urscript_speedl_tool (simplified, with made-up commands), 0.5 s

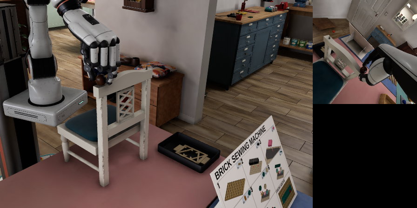R -147 313 817, 0 100 -1, 91 0 -41, 18, tips 20 38 177, 23 93 179, 9 63 106, -14 58 94, -30 57 84. Base. Camera 1460, 2 44 90, 100 -5 0

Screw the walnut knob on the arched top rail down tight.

speedl(in_tool([0.000, 0.000, 0.000, 0.00, 0.00, 0.00]), a=5)
rq_move(255)
set_thumb([-0.023, 0.028, -0.001])
set_index([0.024, -0.027, -0.002])
set_middle([0.000, 0.000, 0.000])
set_ring([0.000, 0.000, 0.000])
set_little([0.000, 0.000, 0.000])
set_base([0.000, 0.000, 0.000])
